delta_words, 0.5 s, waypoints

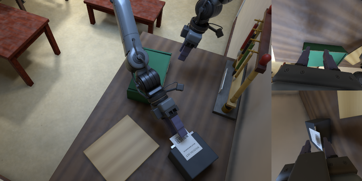R 147 672 263, 51 47 -73, -27 88 38, 44. L 195 632 591, -25 96 -11, -26 -17 -95, 44. Base. Camera 760, 0 84 54, 100 0 0

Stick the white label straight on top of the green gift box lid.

R near 1 tipaway 0 close 44 L right 0 tipaway 0 B499500500
